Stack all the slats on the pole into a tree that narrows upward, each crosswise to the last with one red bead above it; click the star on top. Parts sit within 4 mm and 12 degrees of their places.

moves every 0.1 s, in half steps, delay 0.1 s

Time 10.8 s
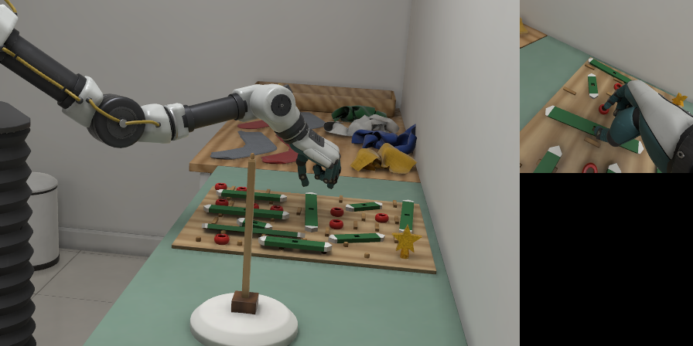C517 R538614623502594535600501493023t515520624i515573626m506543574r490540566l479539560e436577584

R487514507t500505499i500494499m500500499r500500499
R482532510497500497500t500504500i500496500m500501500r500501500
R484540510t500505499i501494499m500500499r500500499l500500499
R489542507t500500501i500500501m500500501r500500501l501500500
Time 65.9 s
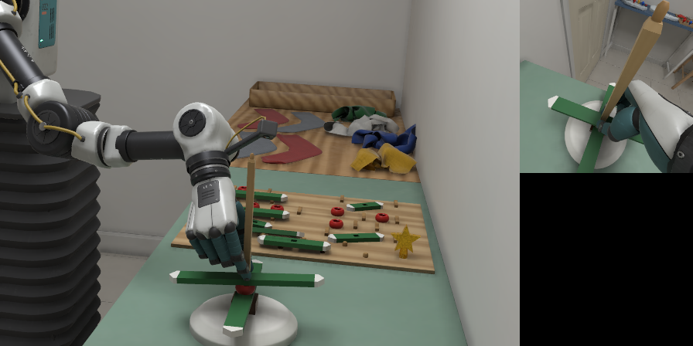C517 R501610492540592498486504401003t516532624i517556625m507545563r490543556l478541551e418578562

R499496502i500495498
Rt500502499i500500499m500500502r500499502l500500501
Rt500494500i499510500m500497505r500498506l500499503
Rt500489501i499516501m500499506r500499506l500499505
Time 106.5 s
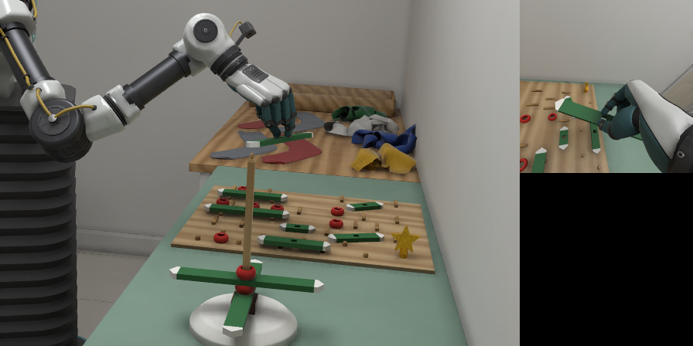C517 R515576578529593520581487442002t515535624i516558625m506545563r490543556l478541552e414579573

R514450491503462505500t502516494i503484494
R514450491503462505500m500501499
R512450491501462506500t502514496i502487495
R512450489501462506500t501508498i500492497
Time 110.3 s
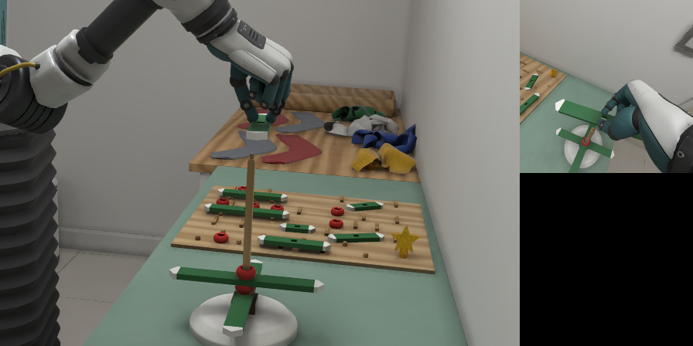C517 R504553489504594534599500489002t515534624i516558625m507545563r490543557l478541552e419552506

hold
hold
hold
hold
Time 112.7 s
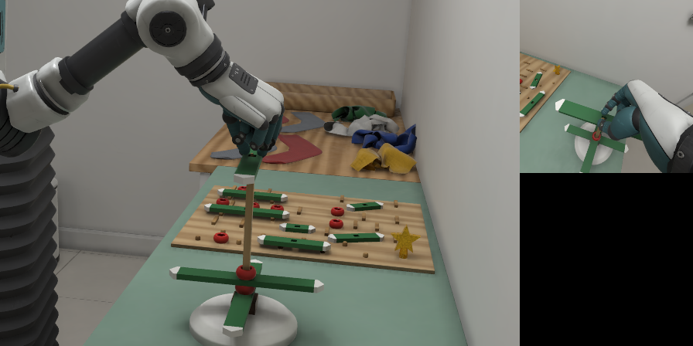C517 R502565493503590543599504486002t515534624i516558625m507545563r490543557l478541552e411560501

R498496500
hold
hold
hold
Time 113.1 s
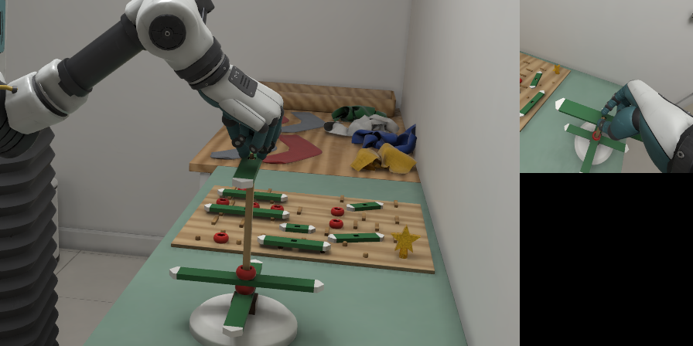C517 R502566492503590543599504486002t515534624i516558625m507545563r490543557l478541552e411560501

R499508502
R499524502
R497550503
R496568501
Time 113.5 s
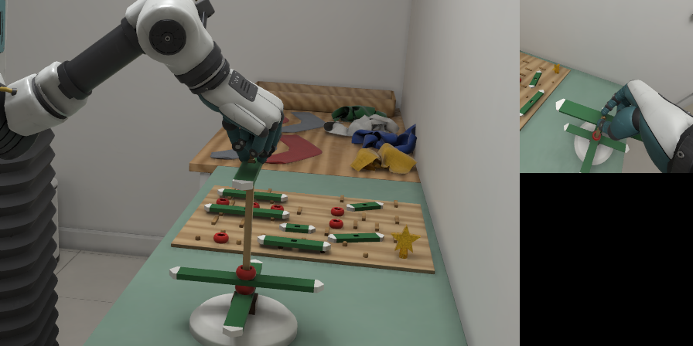C517 R502568492503590543599504486002t515534624i516558625m507545563r490543557l478541552e410561501

R499580502t500509497i501492497
R499582502t500507498i501494498
R499584502
R499582502
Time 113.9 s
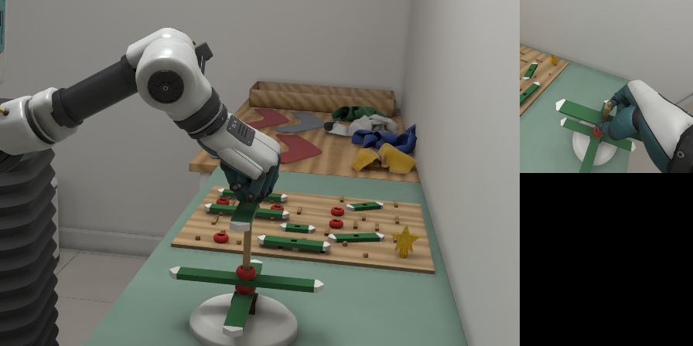C517 R502584492503590543599504486003t515534624i516558625m507545563r490543557l478541552e406567501

R499576502
R499568502
R499548502
R498530500
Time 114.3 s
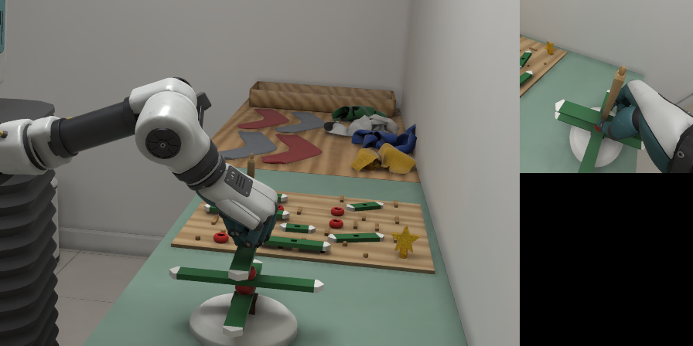C517 R502600492503590543599504486003t515534624i516558625m507545563r490543557l478541552e403572504

R498510500
hold
Rt501509497i501493497
Rt500508498i500494498r500500499
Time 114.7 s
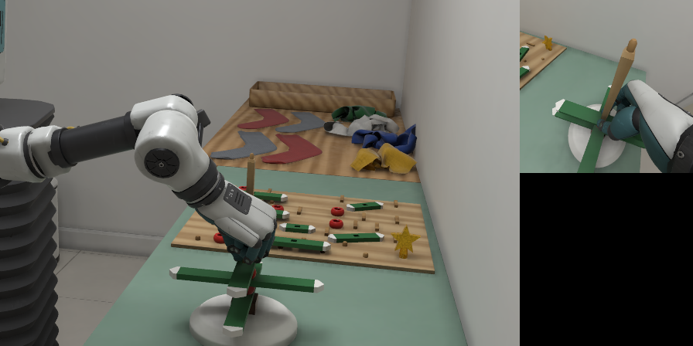C517 R502605492503590543599504486003t515534624i516558625m507545563r490543557l478541552e403573505

hold
Rt500506499i500496499m500499501r500499500
Rt500498500i500504500m500498503r500500503l500500502
Rt499490500i499512500m500499508r500497506l501497504
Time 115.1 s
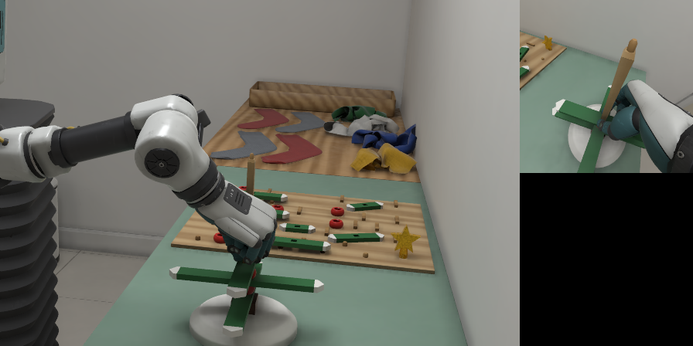C517 R502605492503590543599504486002t515534624i516558625m507545564r490543556l478541552e403573505

Rt500487500i499515501m500499505r500499505l500498505
Rt500489500l500499503
Rm500500502r500500502l500500502
Rm500500505r500500502l501500502
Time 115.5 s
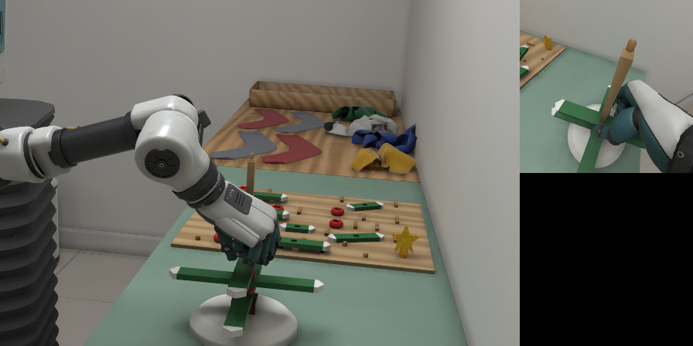C517 R502605492503590543599504485020t515522624i515572626m507543570r490541562l478539556e403573505

Rr500500502
Rr500500502l500500502
hold
Rl500500501
Rr500499501
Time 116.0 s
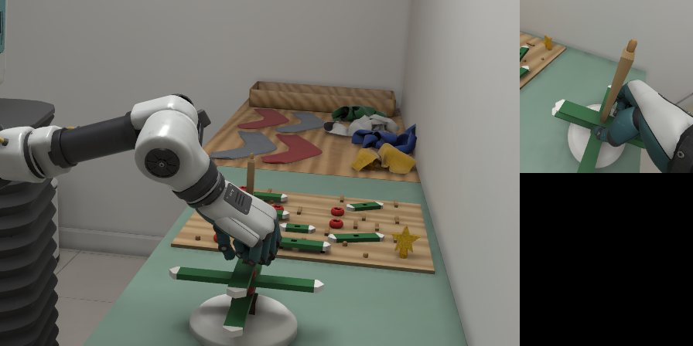C517 R502605492503590543599504486023t515520624i515573626m507543575r490540566l478539559e403573505

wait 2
R498488500
R497476495
R495460479
R490450457
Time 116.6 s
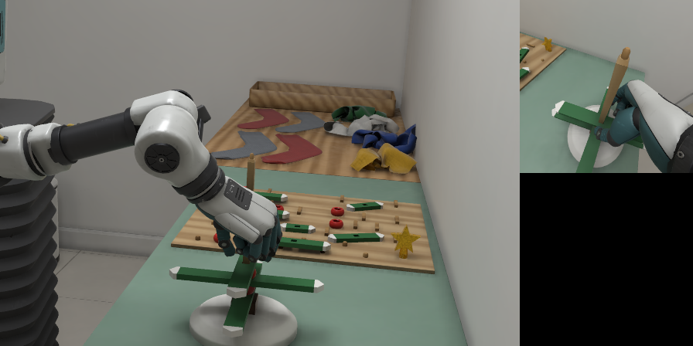C517 R502602491503590543599504486023t515520624i515573626m507543575r490540566l478539559e403573504

R494440448500502500500
R503432452498504500500
R521420466498506500500
R534408478496508499500
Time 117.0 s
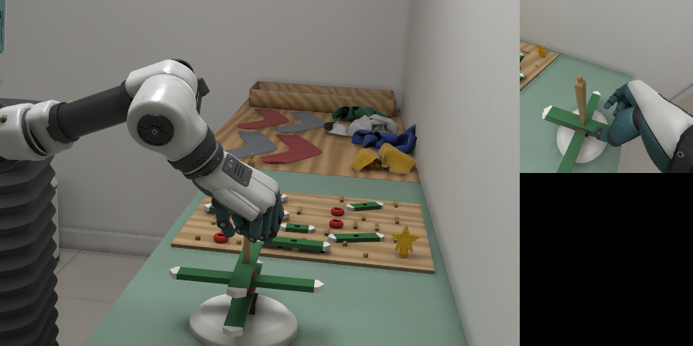C517 R502590481503590543599504484023t515520624i515573626m507543575r490540566l478539559e407565501

R545398490496510499500
R551398498496510499500
R551412517496510499500
R547438536494510499500
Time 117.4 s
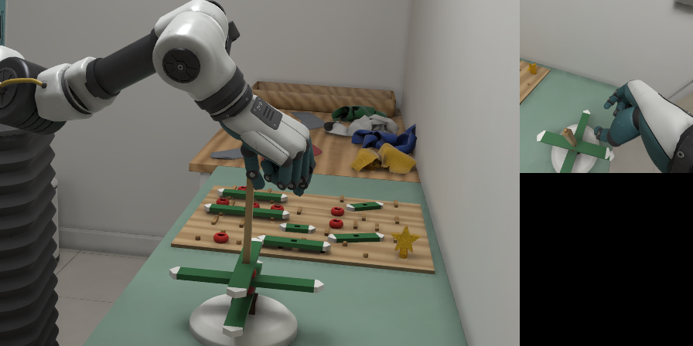C517 R513571479506591541597503477023t515520624i515573626m507543575r490540566l478539559e421553506

R540470558494512499500
R535500580496510499500
R528528594498508499500
R521544600498506499500
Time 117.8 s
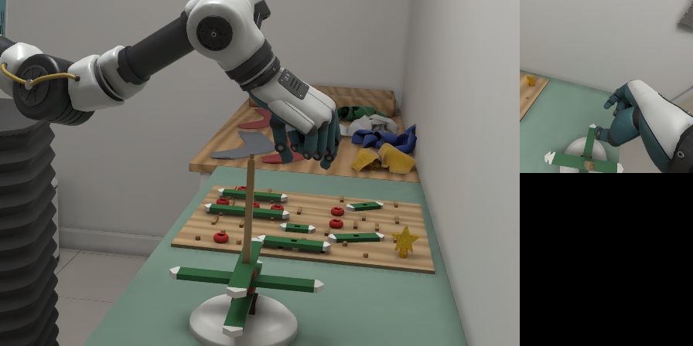C517 R521567491509593537595502470023t515520624i515573626m507543575r490540566l478539559e428552515

R515556601
R513558600498504500500
R512558598498504500500
R515558599498504499500
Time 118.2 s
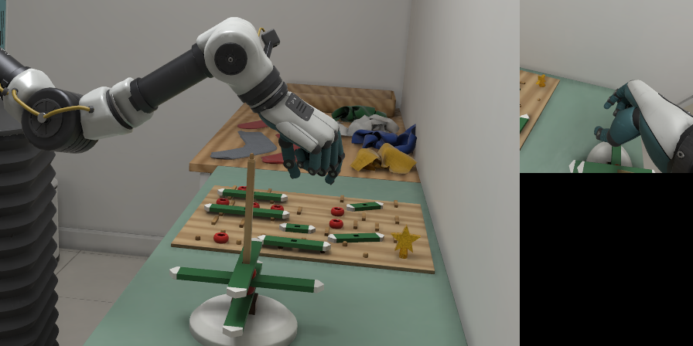C517 R525579511511593535594501467023t515520624i515573626m507543575r490540566l478539559e428565525

R515558599500504498500
R513558600500504500500
R512558598498504500500
R512560598498504500500
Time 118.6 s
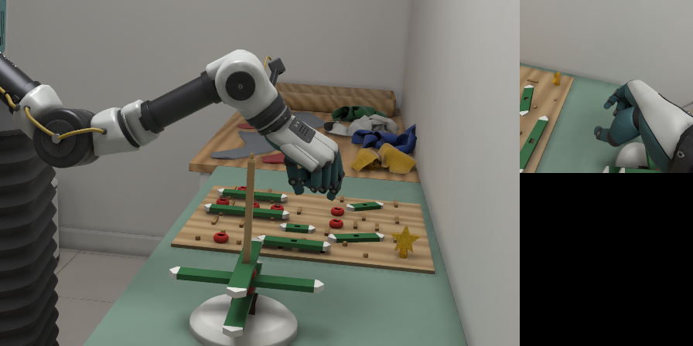C517 R528592531512593534593501464023t515520624i515573626m507543575r490540566l478539559e427575539

R514558597498504499500
R512558598498504499500
R512556596498504500500
R513556593498504500500
